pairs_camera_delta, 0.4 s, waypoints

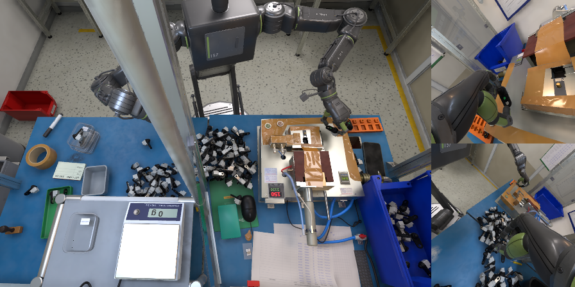R -164 -72 894, 3 40 92, 99 -14 3, 6, tips 15 32 125, 15 62 126, 7 43 74, -10 40 66, -21 39 59. L 477 -56 988, 20 64 74, -49 -59 64, 32, tips 16 -15 109, 16 -78 108, 6 -45 62, -10 -42 56, -22 -42 51. Base. Camera 1014, -3 -41 -91

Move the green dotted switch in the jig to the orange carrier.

R: position x=+0 y=+0 z=+0 grip=+1 thumb thumb_x=+0 thumb_y=+0 thumb_z=+0 index index_x=-1 index_y=+0 index_z=+0 middle middle_x=+0 middle_y=+0 middle_z=+0 little little_x=+0 little_y=+0 little_z=+0 | L: position x=+108 y=-56 z=+0 rotation rx=+17.1 ry=+4.4 rz=+20.7 grip=-15 thumb thumb_x=+0 thumb_y=-8 thumb_z=-2 index index_x=+1 index_y=+7 index_z=-1 middle middle_x=+0 middle_y=+1 middle_z=+1 ring ring_x=+0 ring_y=+0 ring_z=+0 little little_x=+0 little_y=+0 little_z=+0 | base forward=+0 left=+0 turn_left=+0.0
